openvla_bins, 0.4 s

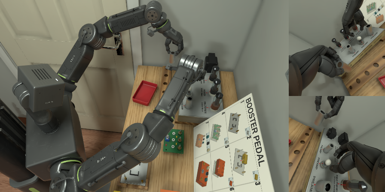R 195 -57 871, 4 63 78, 52 -68 52, 30, tips 13 18 105, 20 60 105, 5 60 105, -9 34 56, -18 33 50. L 132 -199 940, 3 63 78, -96 -18 19, 18, tips 13 -21 105, 21 -53 106, 5 -51 105, -8 -36 47, -18 -35 43. Base. Camera 809, -4 -62 -78

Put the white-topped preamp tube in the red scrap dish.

127 127 128 127 127 127 94 128 128 128 128 128 128 128 128 128 128 128 128 128 128 128 128 128 128 128 128 128 10 128 128 128 128 128 128 128 128 128 128 128 128 128 128 128 128 128 128
